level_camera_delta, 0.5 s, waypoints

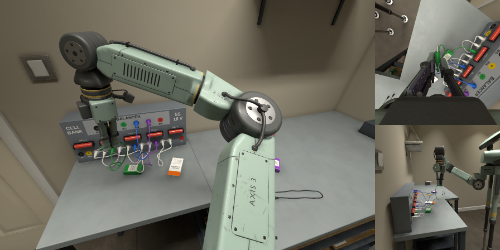R -228 284 364, -9 100 4, -64 -9 77, 10. Base. Camera 519, 0 53 85, 100 0 0

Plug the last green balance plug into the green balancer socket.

R487499567494617507490 B500500500
